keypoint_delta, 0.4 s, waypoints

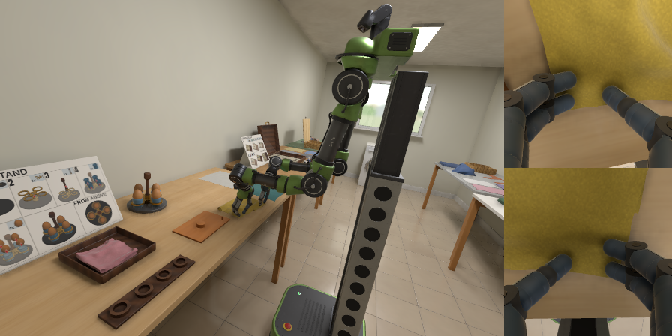R 117 543 1283, -12 99 8, 36 -3 93, 29, tips 0 -24 145, 12 22 147, -12 23 146. L 3 542 1121, -11 99 9, 75 2 66, 24, tips 0 22 146, 12 -19 146, -12 -20 146. Base. Camera 1381, 3 26 97, 99 -11 0

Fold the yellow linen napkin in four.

R496502494507501515503502488t500507500i500491500m500494501 L505502507487501484515502500t500491500i500509500m500507500 B500500500
